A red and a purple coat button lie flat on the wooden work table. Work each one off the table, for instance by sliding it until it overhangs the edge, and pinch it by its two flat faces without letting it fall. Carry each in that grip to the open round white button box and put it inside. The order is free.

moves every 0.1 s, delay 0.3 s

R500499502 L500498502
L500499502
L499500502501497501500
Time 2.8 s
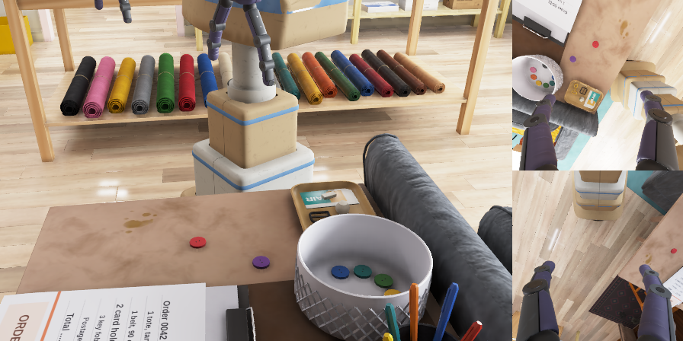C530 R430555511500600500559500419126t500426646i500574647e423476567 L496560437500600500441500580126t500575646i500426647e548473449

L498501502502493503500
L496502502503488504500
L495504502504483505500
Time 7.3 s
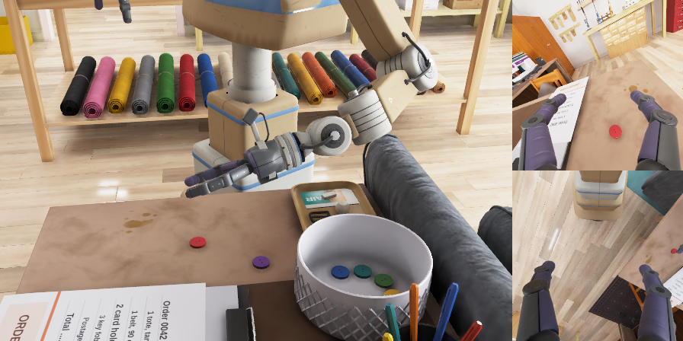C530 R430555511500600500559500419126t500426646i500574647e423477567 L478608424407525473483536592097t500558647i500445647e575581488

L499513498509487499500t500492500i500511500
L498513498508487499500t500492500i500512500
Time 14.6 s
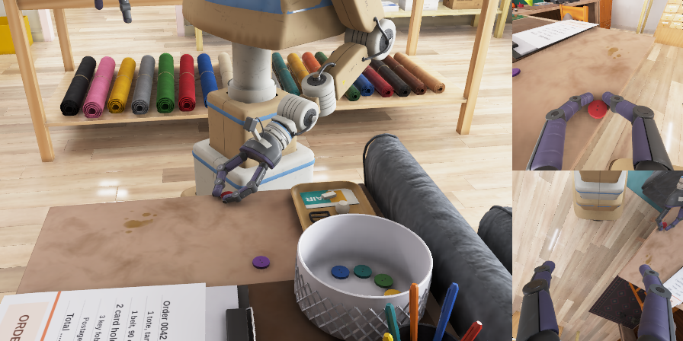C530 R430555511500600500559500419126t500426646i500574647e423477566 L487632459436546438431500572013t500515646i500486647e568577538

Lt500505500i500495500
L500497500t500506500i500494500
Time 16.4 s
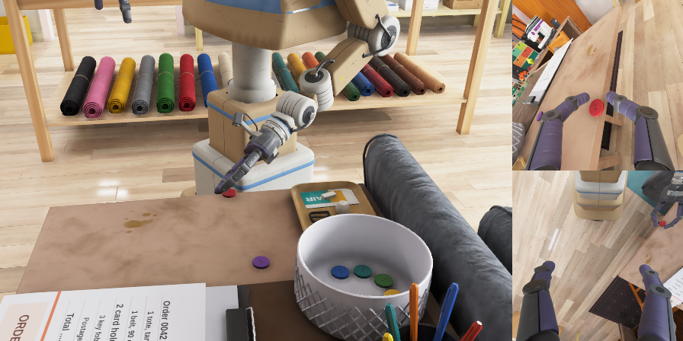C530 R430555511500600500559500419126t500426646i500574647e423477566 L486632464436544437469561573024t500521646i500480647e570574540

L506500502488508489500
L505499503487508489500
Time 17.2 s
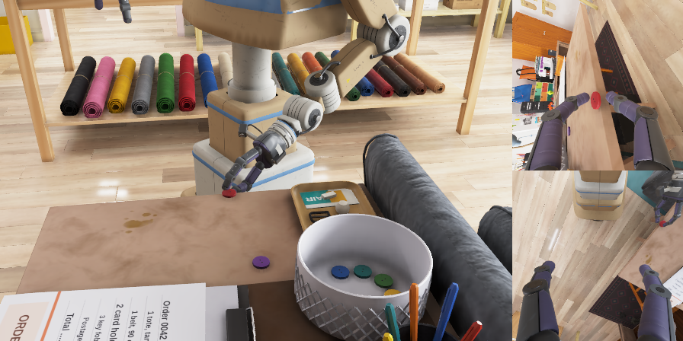C530 R430555511500600500559500419126t500426646i500574647e423477566 L489633465435542437510587548024t500521646i500480647e574574537

L500498500t500494500i500506500
hold
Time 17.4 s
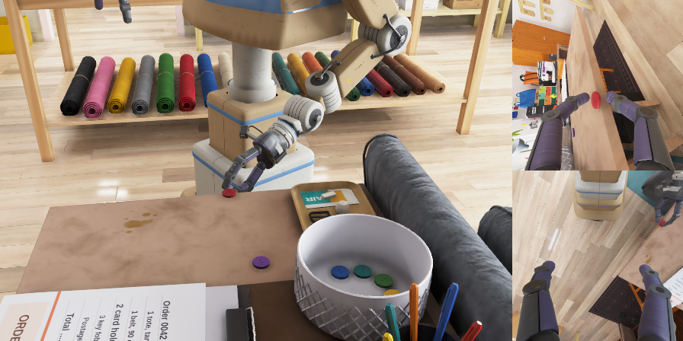C530 R430555511500600500559500419126t500426646i500574647e423477566 L490633465434542437514588545024t500521646i500480647e575573536

Lt500494500i500506500
Lt500494500i500506500
Lt500494500i500506500
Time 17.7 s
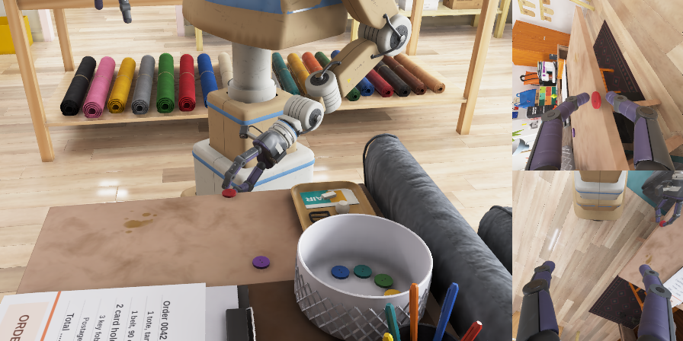C530 R430555511500600500559500419126t500426646i500574647e423477566 L490633465434542437514588545022t500520646i500481647e575573536

Lt500494500i500506500
Lt500494500i500506500
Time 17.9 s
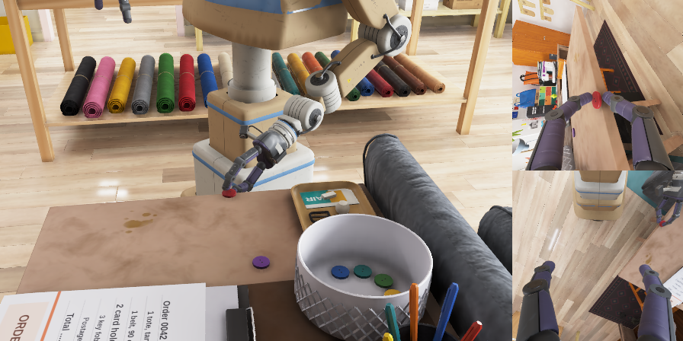C530 R430555511500600500559500419126t500426646i500574647e423477566 L490633465434542437514588545013t500515646i500485647e575573536

Lt500497498i500505497
L500498500t500494497i500510495
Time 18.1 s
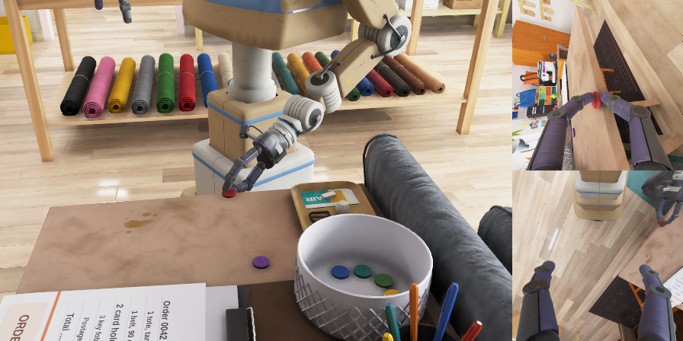C530 R430555511500600500559500419126t500426646i500574647e423477566 L490633465434542437513588545006t500511646i500488647e575573536

L500497500t500491495i500515493
L500494501i500513494
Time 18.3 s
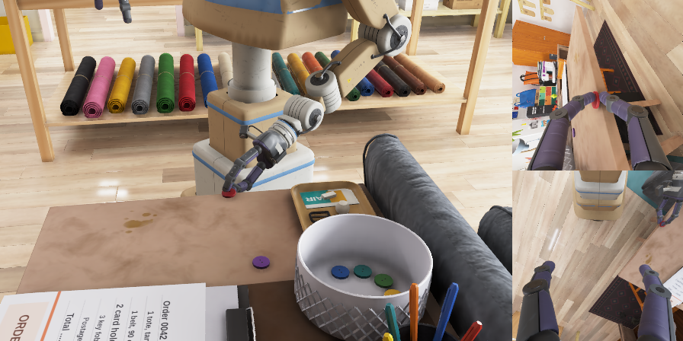C530 R430555511500600500559500419126t500426646i500574647e423477566 L490633465434542438513588545004t500510647i500489648e575573536

L501491500i500513494
L501487499t500491496
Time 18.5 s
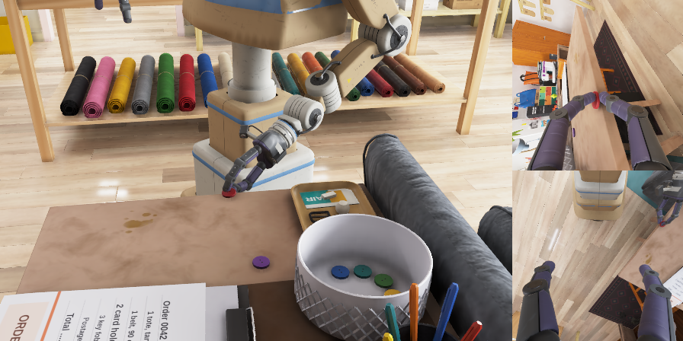C530 R430555511500600500559500419126t500426646i500574647e423477566 L490633465434542438513588545003t500509646i500490647e575573536

L502483498i500513494
L504483496t500493497i500511495
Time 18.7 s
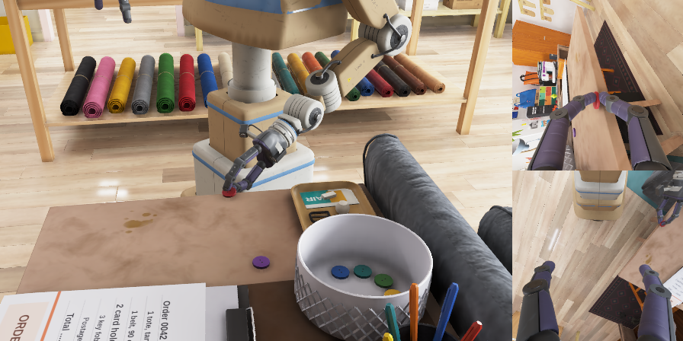C530 R430555511500600500559500419126t500426646i500574647e423477566 L489632465434542438513588545001t500509646i500491647e575573536

L505486494t500496499i500508497
L504491496t500497499i500506498
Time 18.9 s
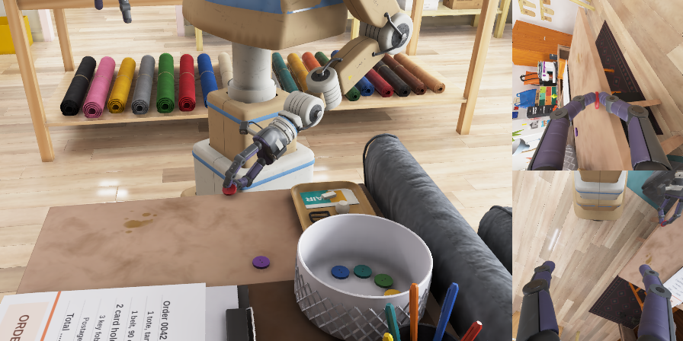C530 R430555512500600500559500419126t500426646i500574647e423477566 L490630465434542437513588545000t500508646i500491647e576572537

hold
L500498501i500507497
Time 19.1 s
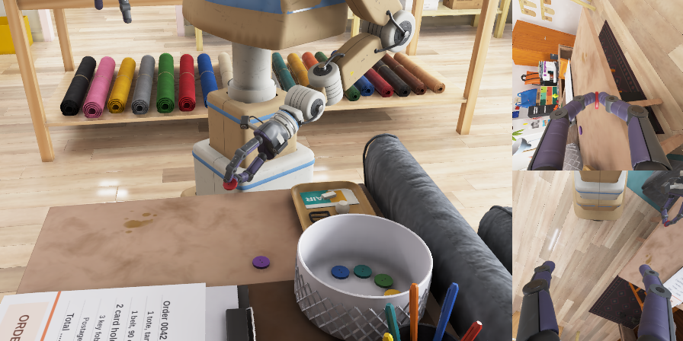C530 R430555511500600500559500419126t500426646i500574647e423477566 L490627464434542438514588546000t500508645i500491647e578571537

hold
L500498501
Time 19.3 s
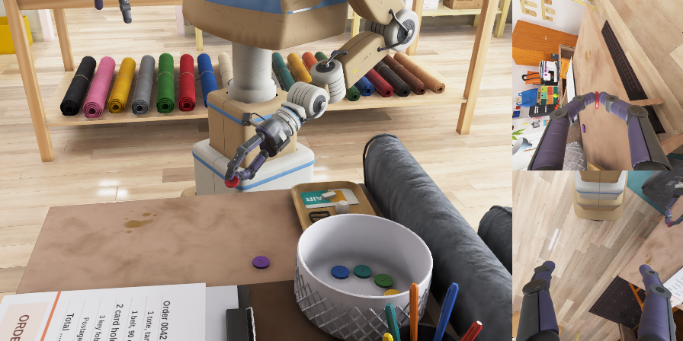C530 R430555511500600500559500419126t500426646i500574647e423477566 L491625463434542438514588546001t500508646i500490647e579571536

R500495501e498500498 L500495501e499497500
R500488502e496496497 L500488501e500490500
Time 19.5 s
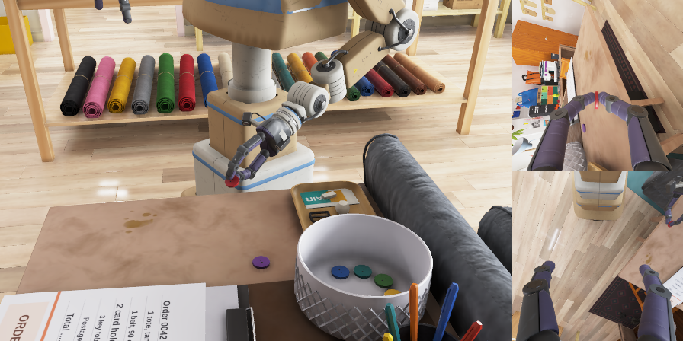C530 R430555511500600500559500419126t500426646i500574647e423477566 L491625463434542438514588545001t500508646i500490647e579570536

R500481502e496491496 L500481501e500483500
R501475501e498487496 L500475501e501479500
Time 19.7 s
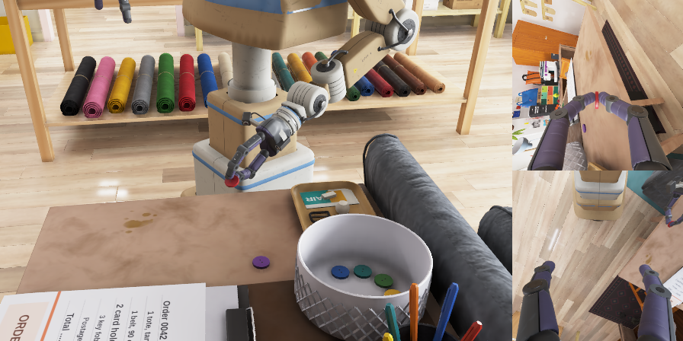C530 R430555511500600500559500419126t500426646i500574647e423477566 L491624463434542437513588545001t500508646i500490647e579570536

R501471501e500484496 L500471501e502477500
R500473502e500483497 L501473501e502478500
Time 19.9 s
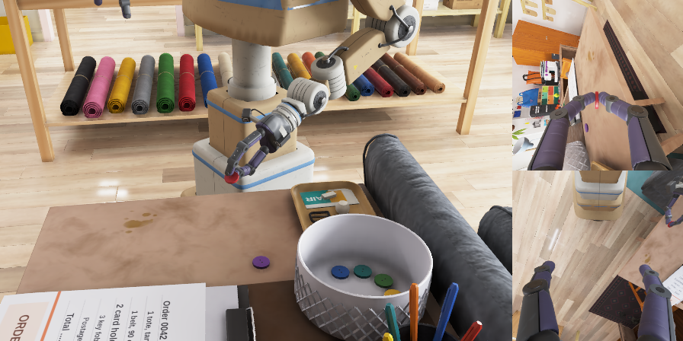C530 R430552512500600500559500419126t500426646i500574647e423476566 L491621463434542437513588545001t500508646i500490647e579569536

R500478502e500483498 L501477501e501480500
R501479502e500482498 L500478501e500481499
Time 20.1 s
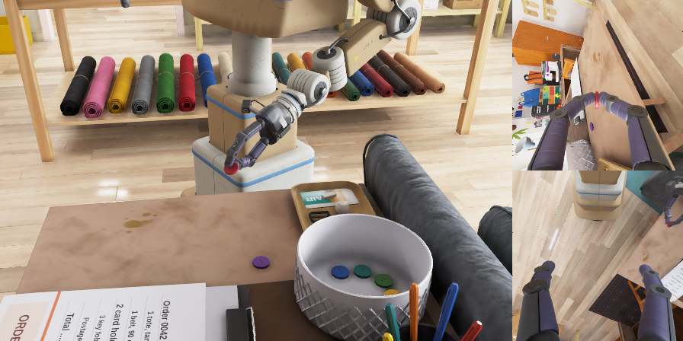C530 R430546511500600500559500419126t500426646i500574647e422473565 L491616462434542437513588545001t500508646i500490647e579564536

R500479502e500481499 L500479502e500481499
R500480501e500481499 L500479501e500481499
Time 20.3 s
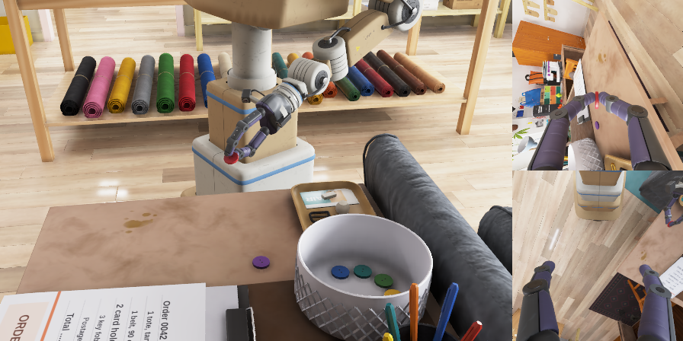C530 R430541511500600500559500419126t500426646i500574647e422469565 L491611462434542438513588546001t500508646i500490647e579559536

R500479501e501480499 L500479501e500480499
R500478502e501479500 L500478501e500479499
